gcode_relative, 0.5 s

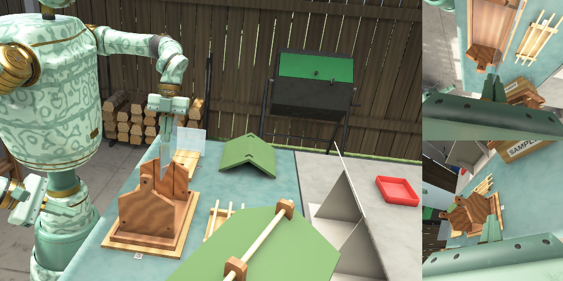R 266 -407 1054, 74 40 -54, 6 -84 -54, 0. L 442 -162 1170, -1 -31 -95, 100 -1 0, 2. Base. Camera 672 -1056 1608, -10 90 -43, 99 14 6

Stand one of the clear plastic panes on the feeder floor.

T2 G91 G1 X0.0 Y-13.8 Z-15.4 A0.0 B0.1 C-0.2 S0.0
